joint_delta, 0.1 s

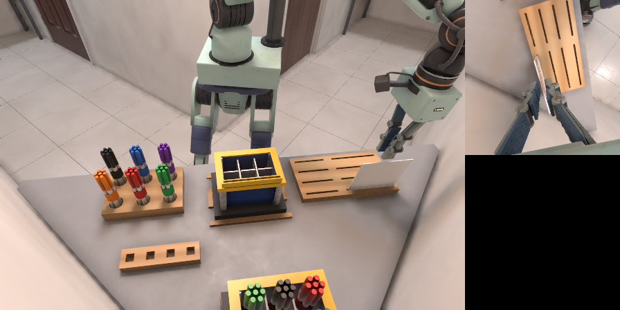R joints -30 40 27 82 -18 64 -44, 403 415 177, -3 -1 -100, -97 -25 3, 13. Torso joints 361. Base. Camera 887 119 625, -68 -9 -73, -13 99 0

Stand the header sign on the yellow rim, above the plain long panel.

R481521497481495494513500 B500500500
